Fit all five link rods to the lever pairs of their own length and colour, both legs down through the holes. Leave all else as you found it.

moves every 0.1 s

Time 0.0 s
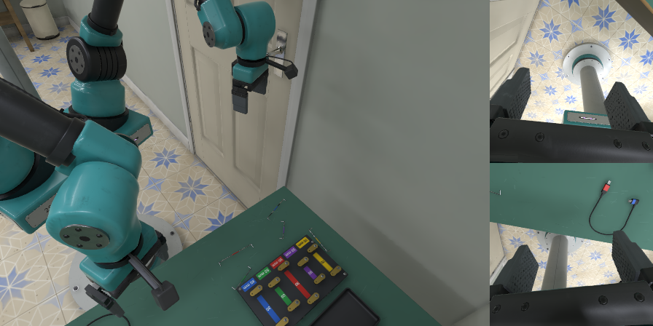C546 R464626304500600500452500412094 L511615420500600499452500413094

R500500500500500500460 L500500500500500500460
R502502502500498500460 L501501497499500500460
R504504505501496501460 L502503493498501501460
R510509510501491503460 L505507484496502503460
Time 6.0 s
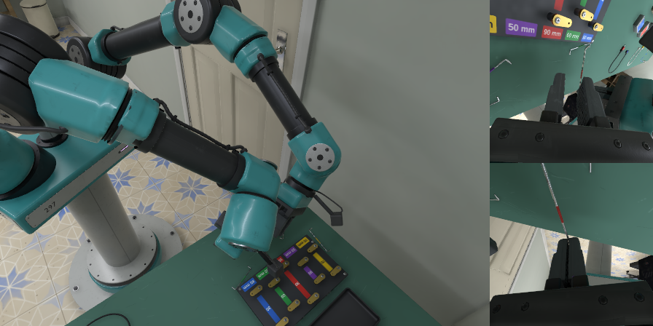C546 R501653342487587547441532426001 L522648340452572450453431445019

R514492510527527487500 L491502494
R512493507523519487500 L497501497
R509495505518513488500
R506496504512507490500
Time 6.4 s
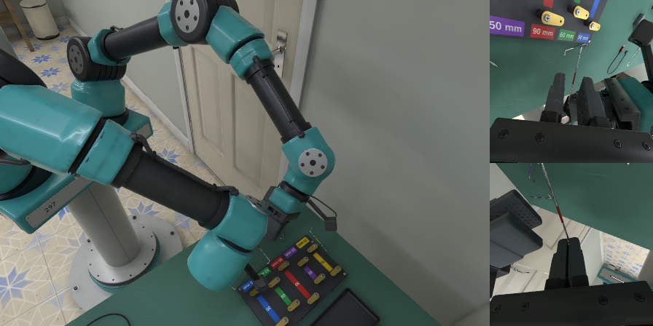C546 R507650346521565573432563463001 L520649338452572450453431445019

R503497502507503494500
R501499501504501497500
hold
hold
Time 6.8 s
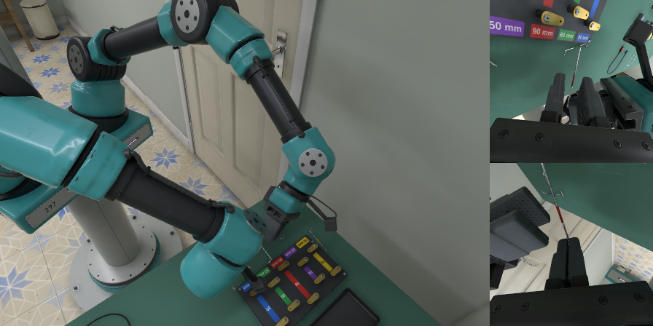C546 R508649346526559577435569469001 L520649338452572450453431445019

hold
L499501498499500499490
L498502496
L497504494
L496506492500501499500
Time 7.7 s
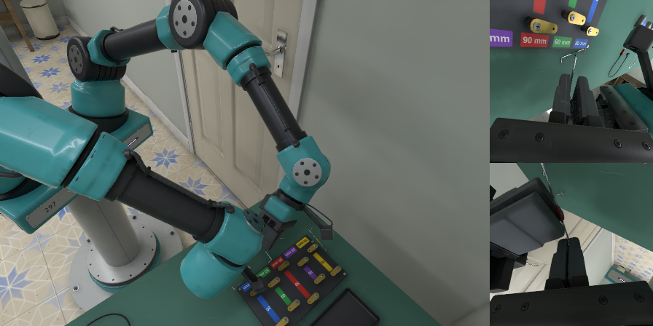C546 R508649346526559577435569469001 L518651334453573450451431446008

hold
L500500500499500500492
hold
hold
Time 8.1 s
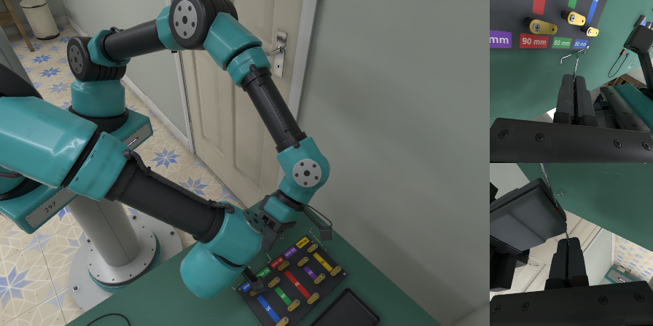C546 R508649346526559577435569469001 L518652334453572449451431447001

hold
hold
hold
R500500500500500500512
hold
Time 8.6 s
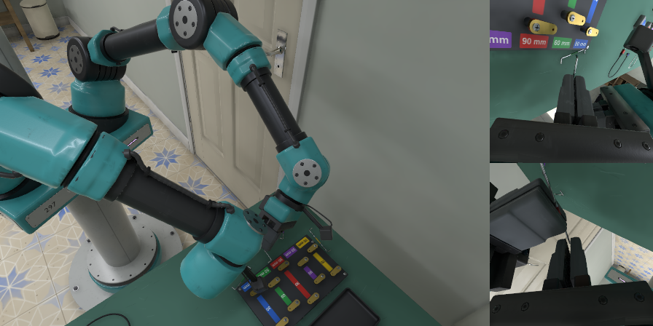C546 R508649346526559577435569469004 L518652334453572449451431447001

hold
hold
R500499499
R499498497
R497495493
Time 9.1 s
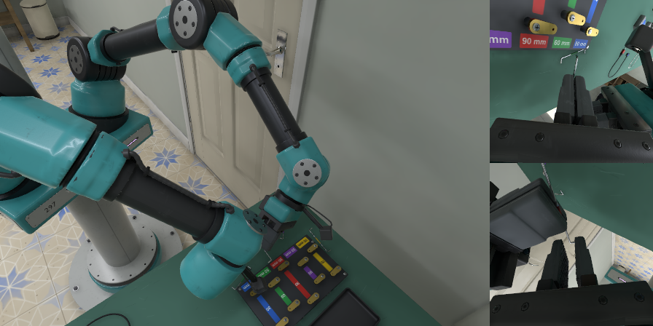C546 R507649346526559577435569469013 L518652334453572449451431447001

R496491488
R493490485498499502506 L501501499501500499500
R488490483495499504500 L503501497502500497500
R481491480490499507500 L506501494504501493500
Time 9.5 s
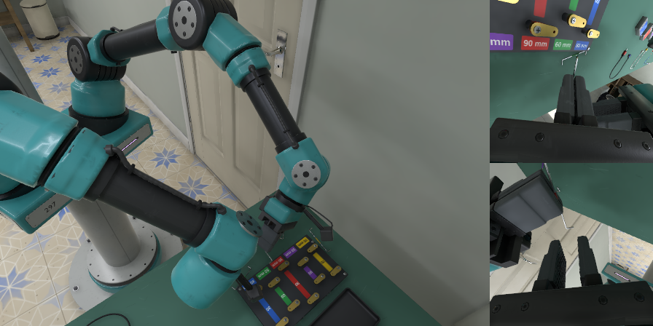C546 R505645340524561575434567467019 L518652334454573450450432446001

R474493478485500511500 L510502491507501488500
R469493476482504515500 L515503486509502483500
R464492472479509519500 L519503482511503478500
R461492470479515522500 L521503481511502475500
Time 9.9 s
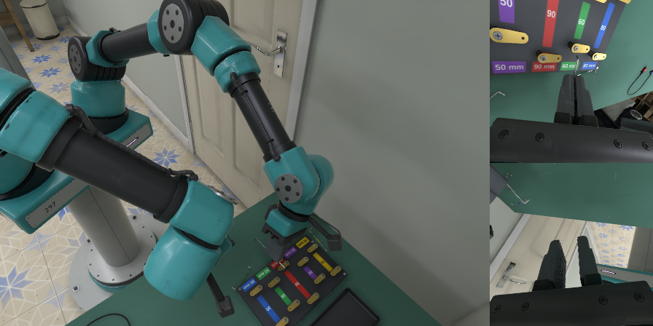C546 R490641328511583555419540457019 L525653328473589462434454441001

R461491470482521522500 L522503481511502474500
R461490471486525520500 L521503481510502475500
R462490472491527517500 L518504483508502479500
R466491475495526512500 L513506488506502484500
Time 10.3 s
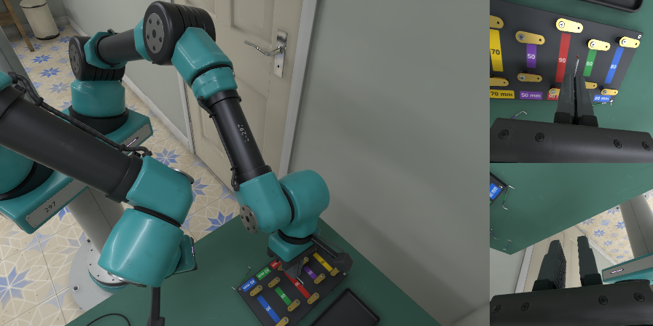C546 R473637315500594535401506486019 L534655320505597476422489439001

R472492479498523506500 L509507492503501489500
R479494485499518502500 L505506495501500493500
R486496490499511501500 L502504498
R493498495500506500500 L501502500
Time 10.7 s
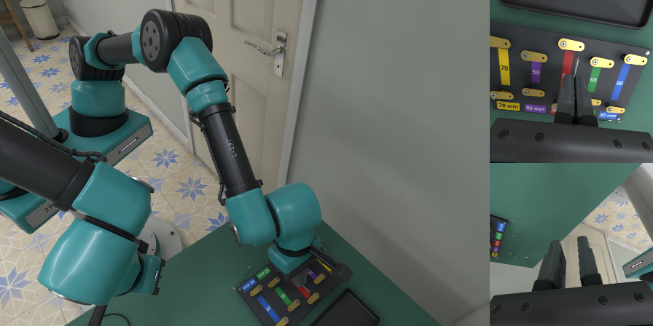C546 R463634308504595532401500513019 L536657318515596479420499439001

hold
hold
hold
L500499499
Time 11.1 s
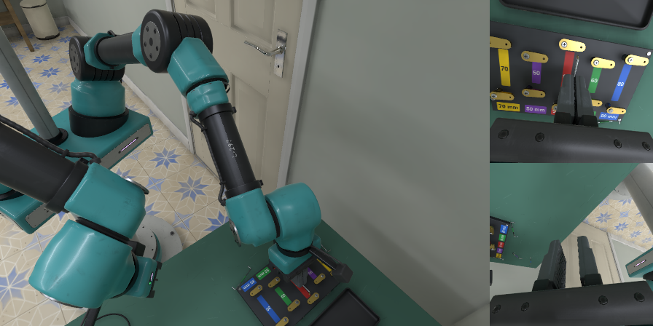C546 R463634308505594532401500515019 L536657318516596479420499439001

L501498498500499500500
L501498498
L501498498500499499500
hold
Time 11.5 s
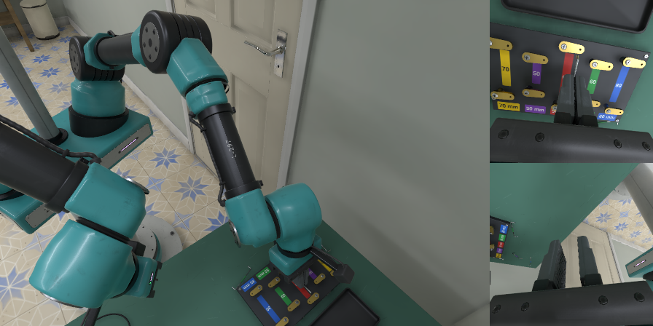C546 R463634308505595532401500515019 L536656317516596479421500438001

hold
hold
L501500500501500501500
L501500499502500501500
L500501499504499502500
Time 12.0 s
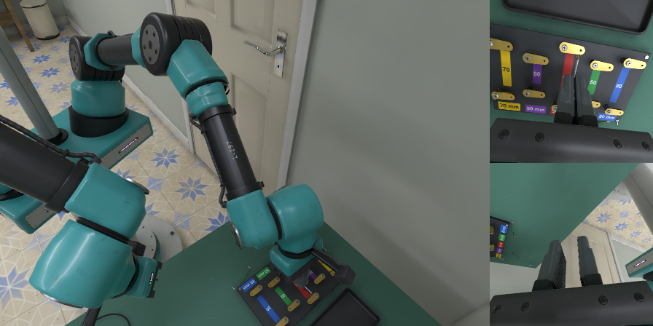C546 R463634308505595532401500515019 L537657317516597481421500438001

L500500499506499503500
L500501499508500503500
L501500499507500503500
L500501500505500503500
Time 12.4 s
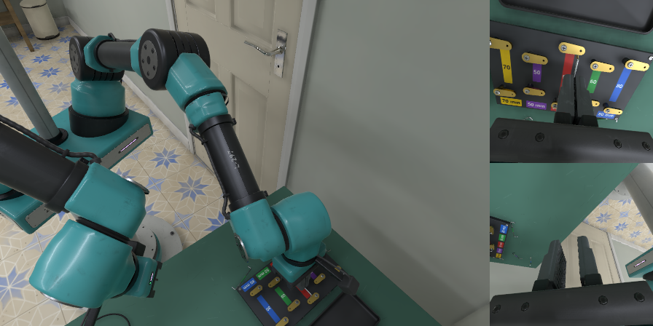C546 R463634308505595532401500515019 L537657316511599491422503438001

L500500500503500502500
L500501500502500501500
hold
hold
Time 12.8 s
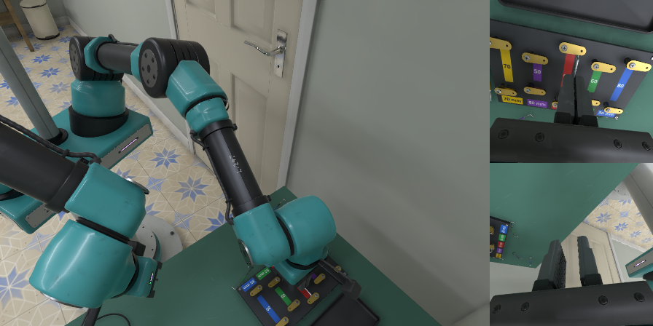C546 R463634308505595532401500515019 L537657316510599494422504438001

hold
L500500499
L499501496
L498503496
L499504498
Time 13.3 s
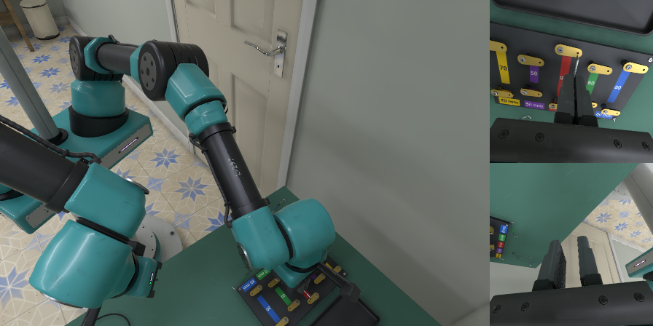C546 R463634308505595532401500515019 L536658315510599494422504438001

L500504499
L501503499
L501502500
L500502500
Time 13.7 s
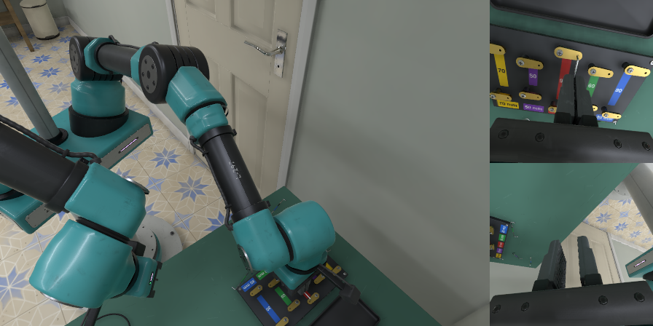C546 R463634308505595532401500515019 L537659315510599494422504438001

L500502500
L501501501
hold
L499500501
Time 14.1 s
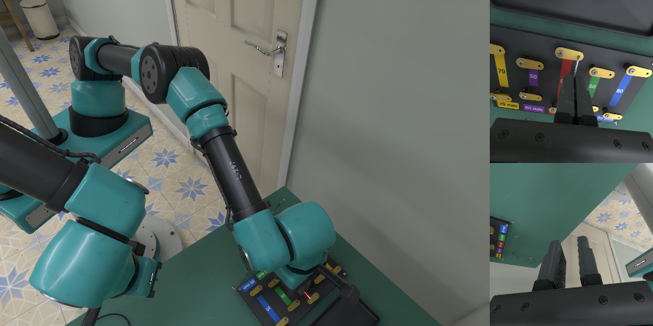C546 R463634308505594532401500515019 L537659315509599494422504438001

L498500500
L498500498
L499501498
L501501499
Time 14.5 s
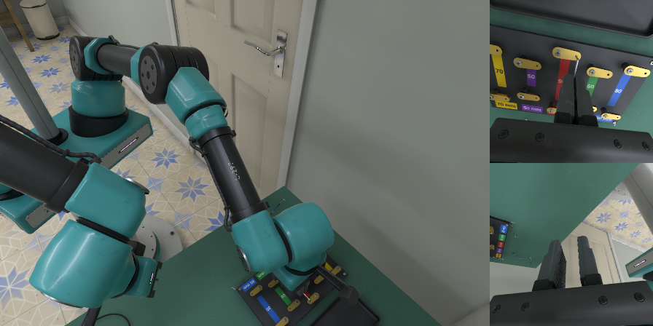C546 R463634308505595532401500515019 L536659315510599494422504438001

hold
L502500501
L501501501
hold
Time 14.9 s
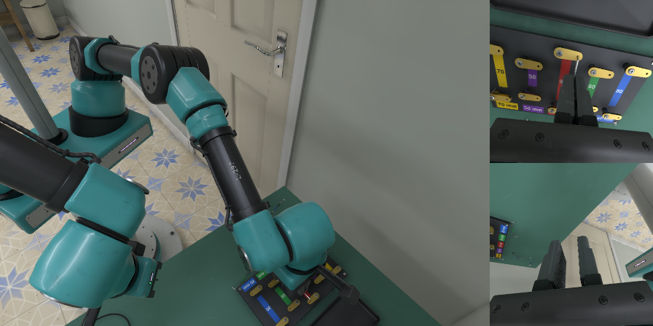C546 R463634308505594532401500515019 L537659315509599494422504438001

L500503500
L500503500
L500503500
L500503500
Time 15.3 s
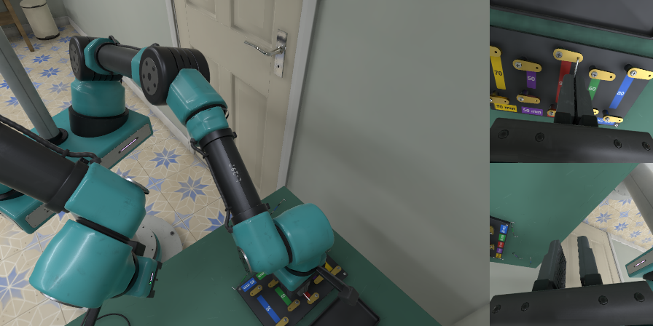C546 R463634308505594532401500515019 L537661315510599494422504438001

L500503500
hold
hold
L500500500500500500510
L500500500500500499508
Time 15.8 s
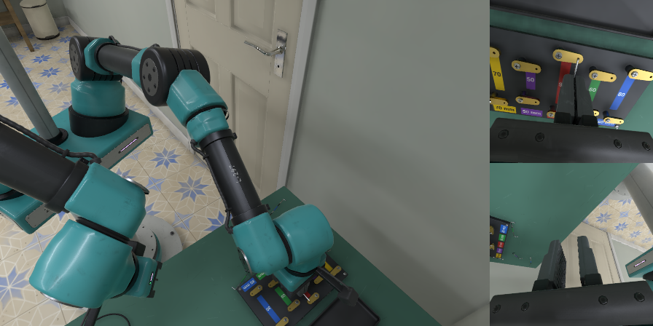C546 R463634308505594532401500515019 L537661315509599494422504438003

hold
L500500499500500500500
L500499500
L500497500
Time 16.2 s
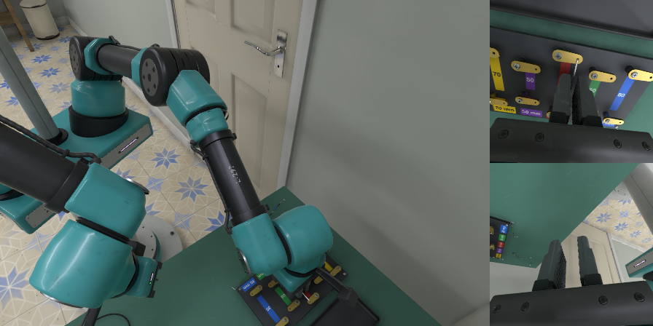C546 R463634308505594532401500515019 L537661315510599494422504438007

R502500502500500500513 L500492500
R505502504 L500488500
R512504509 L502485504500500501511
R521506516 L504486509499499502500
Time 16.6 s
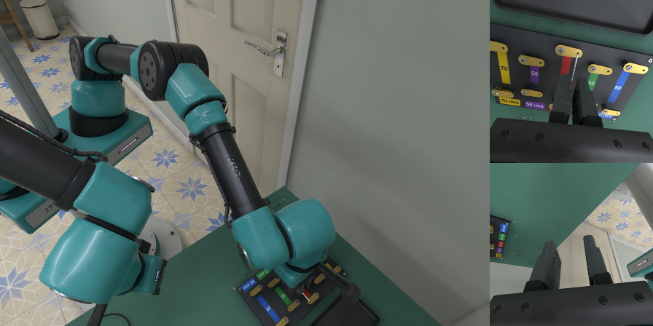C546 R466635310505594532401500515032 L537656316509599494422504438012

R529507522 L508488518498498504500
R535510527 L512490527498498505500
R539511530 L515492535497498507500
R541512532500500500500 L519491541496497508500
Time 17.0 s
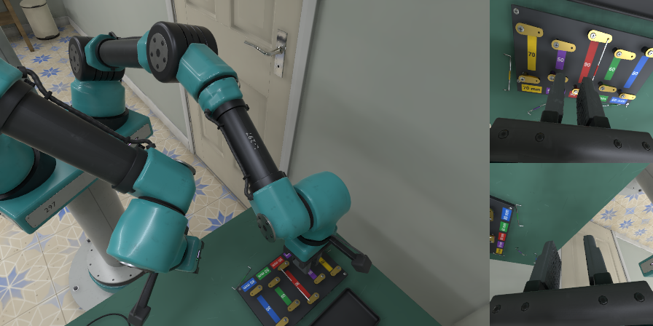C546 R478639319505595532401500515032 L541652325504600491423497436018

R541512532 L520490544496497509500
R541512531 L520490544496497509500
R541511531 L520491544496497509500
R540511531 L520490543496496509500
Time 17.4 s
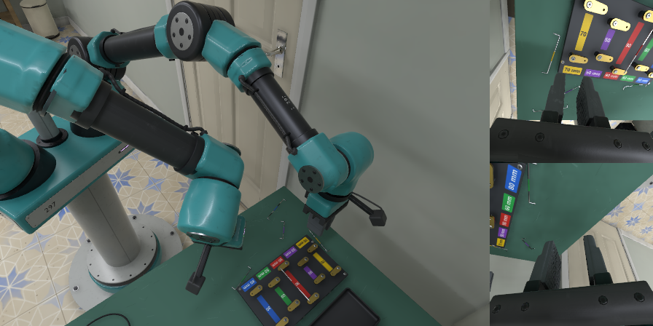C546 R497644333505595532401500515032 L550648344491598485428483433018

R541512532 L520490544495496508500
R540512531 L519490543495497508500
R541512531 L518491540496497508500
R540512531 L515493533497498506500
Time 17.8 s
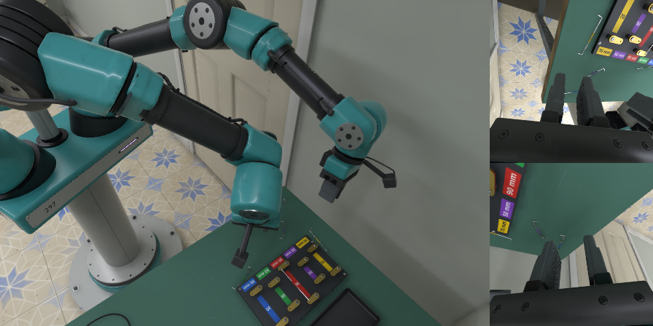C546 R517650349505595532401500515032 L560643365479595476435468431018

R538513529 L512495524497498505500
R533514526 L507497515
R526516520 L504498508
R518517514 L502499504500500501500
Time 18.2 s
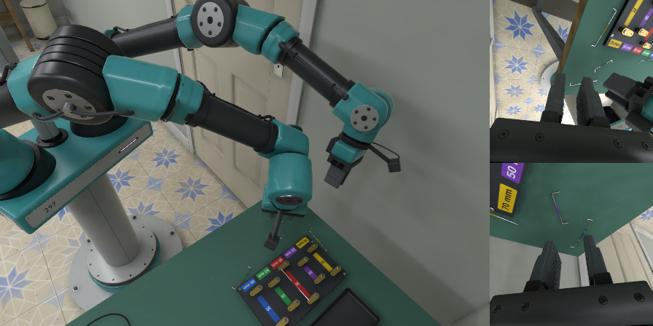C546 R532656360505595532401500515032 L563641373475593473438463431018

R510515507
R505511503
R501506500 L499500499
hold
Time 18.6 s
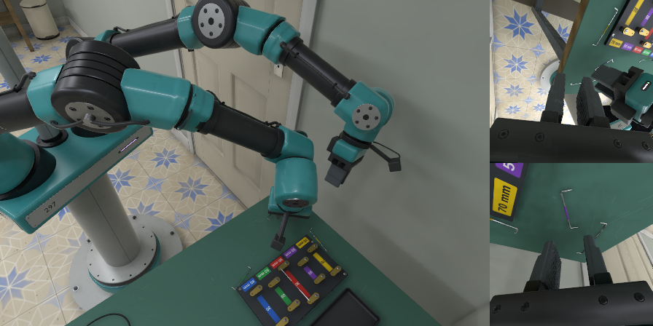C546 R535661362505595532401500515032 L563642373474593473438463431018

hold
hold
R500502500500500500479
R499506500500501500500
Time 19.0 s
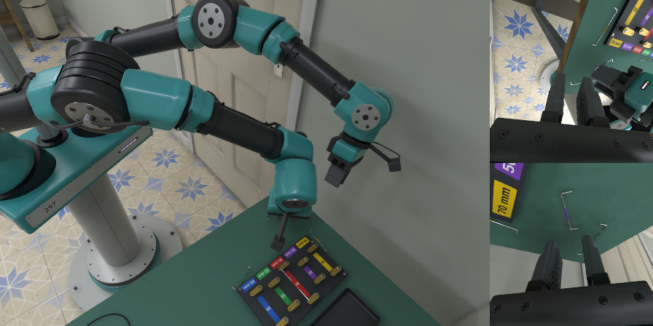C546 R534661362505595532401500515029 L563642373474593473438463431018

R499509500
R499509500500501500500
R499507500
R499505500
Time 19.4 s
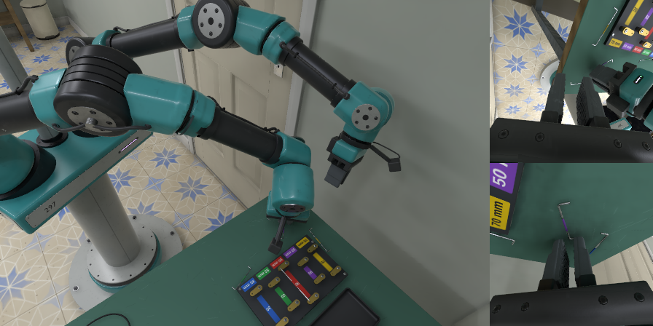C546 R534665362506595532401500517011 L563642373474593473438463431018

R500505500
R500505500
R500503501
R500502501
